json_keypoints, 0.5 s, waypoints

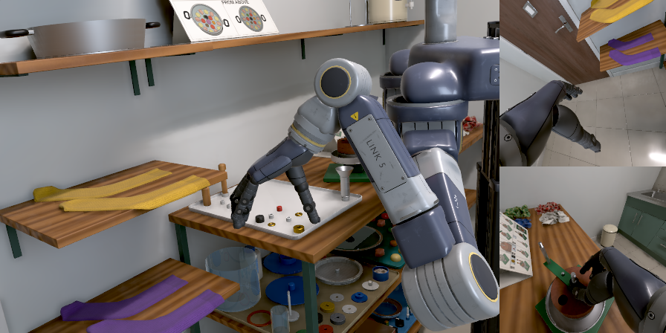R 228 -727 190, 19 -56 -81, -94 -33 0, 17, tips 15 25 125, 15 70 126, 6 44 72, -10 40 64, -21 39 59. L 322 350 282, 0 0 -100, -100 0 0, 96, tips 15 12 123, 21 -106 124, 4 -106 125, -13 -107 122, -28 -104 102. Base. Camera 177 1030 567, 25 -93 -27, -97 -23 -9
{"right": {"points": [205.2, -660.7, 287.2, 245.9, -721.2, 190.1, 210.9, -733.5, 190.2], "thumb": [14.6, 24.7, 124.6], "index": [15.3, 69.7, 126.0], "middle": [6.3, 43.9, 71.9], "ring": [-9.8, 40.1, 63.6], "little": [-21.1, 38.8, 58.6]}, "left": {"points": [322.2, 350.5, 402.3, 263.9, 350.4, 282.5, 379.9, 350.4, 282.2], "thumb": [15.0, 12.0, 123.1], "index": [21.1, -105.7, 124.2], "middle": [4.0, -106.2, 125.3], "ring": [-12.6, -106.9, 121.5], "little": [-28.2, -104.4, 102.2]}, "base": [0.0, 0.0, 0.000]}

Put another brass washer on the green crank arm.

{"right": {"points": [205.0, -660.9, 286.7, 258.3, -716.6, 189.4, 198.0, -737.9, 189.6], "thumb": [14.6, 2.6, 126.6], "index": [14.2, 90.9, 127.0], "middle": [6.3, 43.9, 73.9], "ring": [-9.8, 40.1, 65.9], "little": [-20.8, 38.9, 59.0]}, "left": {"points": [322.5, 350.2, 402.3, 264.2, 350.0, 282.5, 380.2, 350.1, 282.2]}, "base": [-0.1, -0.2, 0.000]}
